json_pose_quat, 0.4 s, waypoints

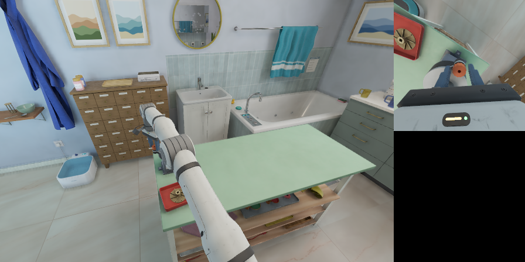R 783 207 1000, 0 0 -100, 75 66 0, 42. Camera 11 131 1598, 81 -17 -55, -21 -98 0
{"arm": {"position": [0.783, 0.207, 1.000], "rotation": [0.001, -0.410, -0.912, 0.001], "gripper": 0.042}}

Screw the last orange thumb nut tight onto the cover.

{"arm": {"rotation": [0.001, 0.012, -1.000, 0.002]}}
